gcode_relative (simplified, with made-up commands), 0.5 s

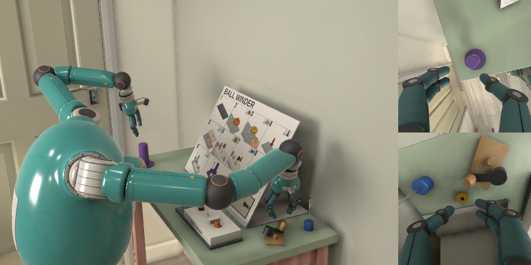R 601 -190 957, 0 21 -98, -100 7 2, 38, tips 0 -28 145, 12 27 147, -12 27 147. L 253 490 1071, 22 22 -95, -23 -94 -27, 55, tips 0 37 145, 12 -35 147, -12 -36 147. Base. Camera -35 -1433 1722, 27 90 -33, 96 -29 -3

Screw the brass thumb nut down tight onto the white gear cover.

T1 G91 G1 X5.3 Y-3.6 Z-12.4 A0.0 B0.0 C0.0 S38.1
